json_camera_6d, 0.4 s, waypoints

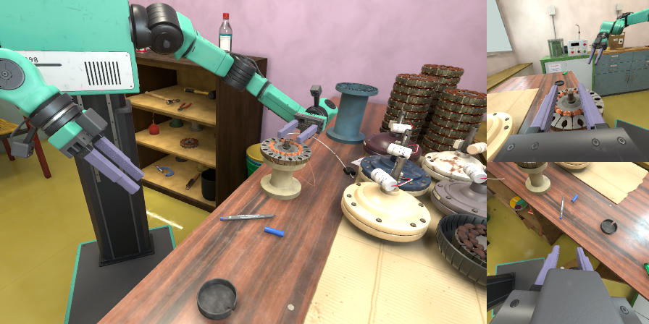R -199 32 488, 58 68 46, 14 47 -87, 34. L 117 -64 663, -57 40 -72, -82 -31 48, 40. Camera 402, 5 -88 -47
{"right": {"position": [-0.199, 0.032, 0.488], "rotation": [0.805, -0.566, -0.179, 0.139, 0.473, -0.870], "gripper": 0.034}, "left": {"position": [0.117, -0.064, 0.663], "rotation": [0.029, -0.865, -0.500, -0.822, -0.305, 0.480], "gripper": 0.040}}

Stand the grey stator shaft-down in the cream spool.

{"right": {"position": [-0.199, 0.032, 0.488], "rotation": [0.804, -0.566, -0.180, 0.138, 0.472, -0.871], "gripper": 0.034}, "left": {"position": [0.135, -0.108, 0.668], "rotation": [0.030, -0.866, -0.499, -0.821, -0.306, 0.482], "gripper": 0.040}}
